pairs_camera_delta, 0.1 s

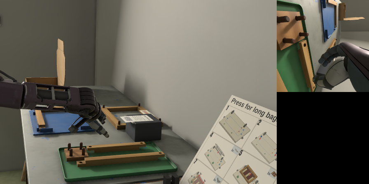R -116 135 1147, 54 69 47, -48 -21 85, 29, tips 13 18 104, 19 60 105, 5 60 105, -8 34 55, -18 33 50. Base. Camera 474, 5 -97 -22

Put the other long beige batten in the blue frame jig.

position x=+33 y=+13 z=-34 rotation rx=-0.4 ry=+8.8 rz=+2.0 thumb thumb_x=+0 thumb_y=+0 thumb_z=+0 index index_x=+0 index_y=-1 index_z=+0 middle middle_x=+0 middle_y=+0 middle_z=+0 ring ring_x=+0 ring_y=+0 ring_z=+0 little little_x=+0 little_y=+0 little_z=+0 | base forward=+0 left=+0 turn_left=+0.0
